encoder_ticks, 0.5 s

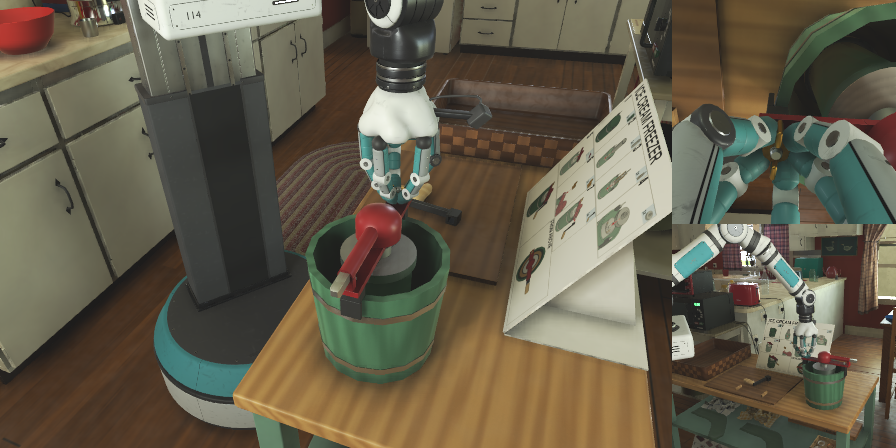R joints -6 47 91 0 42 109, 647 66 211, 1 0 -100, -21 -98 0, 10, tips 0 -18 146, 11 -3 147, 6 7 148, -6 10 148, -17 -5 147. Torso joints 799. Camera 1132 -287 572, -73 38 -57, 49 87 -4
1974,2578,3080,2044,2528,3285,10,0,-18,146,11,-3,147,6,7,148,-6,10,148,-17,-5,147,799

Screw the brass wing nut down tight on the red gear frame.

1972,2574,3090,2044,2525,3922,10,0,-20,146,12,-3,147,6,8,148,-6,11,148,-18,-4,147,799
